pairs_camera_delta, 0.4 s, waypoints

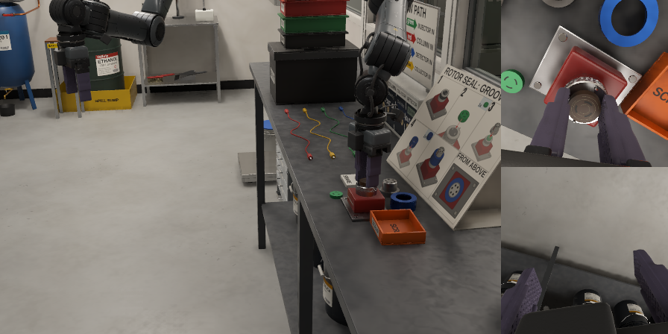R -449 -194 1578, 2 93 36, -56 -29 78, 94. L 262 25 1362, 2 93 37, 42 32 -85, 30. Base. Camera 602, -2 -93 -36

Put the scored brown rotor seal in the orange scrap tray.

L: position x=+0 y=-10 z=-5 rotation rx=+0.0 ry=+0.0 rz=+0.1 grip=-10
